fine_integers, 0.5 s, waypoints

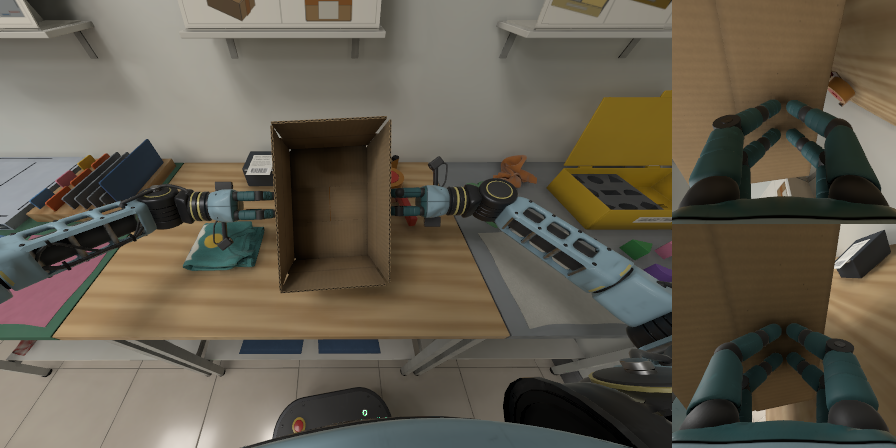R 470 -162 175, 25 96 -12, 69 -26 -67, 4, tips 19 -10 130, 19 10 131, -19 11 131, -19 -9 130. L 496 56 175, 1 -99 -12, 74 9 -67, 5, tips 19 10 131, 19 -11 131, -19 -11 131, -19 10 131. Base. Head -9 49. Camera 131 -12 514, 65 -10 -75, -15 -99 0
47018,-16200,17510,-16805,-4976,-7984,436,1861,-1013,13047,1857,1043,13149,-1857,1061,13139,-1857,-939,13040,49552,5612,17543,8033,18492,-16358,478,1850,1001,13096,1857,-1096,13117,-1857,-1137,13105,-1857,1030,13097,0,0,0,-1509,8507

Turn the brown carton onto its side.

46364,-15699,15655,-17476,-2693,-5530,1034,1848,-1557,13348,1857,1032,13153,-1857,1101,13060,-1857,-1631,13338,49039,5039,15685,6131,20933,-17944,1281,1850,1022,13104,1857,-1833,13369,-1857,-1751,13500,-1857,1078,13127,6,3,4,-1506,8508
